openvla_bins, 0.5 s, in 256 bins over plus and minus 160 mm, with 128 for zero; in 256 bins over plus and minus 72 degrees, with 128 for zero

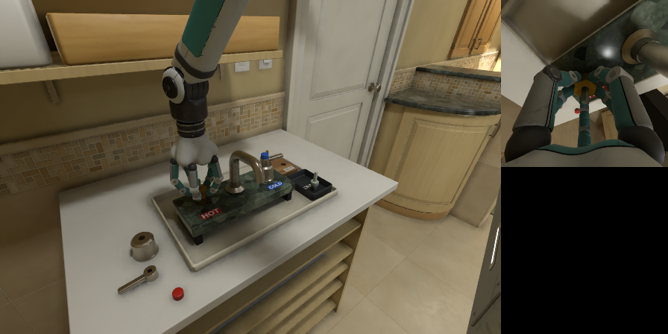R -126 55 610, 0 86 51, 64 39 -66, 30, tips 0 -23 145, 22 -7 145, 13 19 146, -14 19 146, -21 -10 146. Base. Camera 469, 0 -86 -51

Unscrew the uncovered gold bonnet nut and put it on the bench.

128 128 127 128 149 140 54 128 114 134 144 123 137 138 143 138 117 146 139 111 119 139 128 128 128
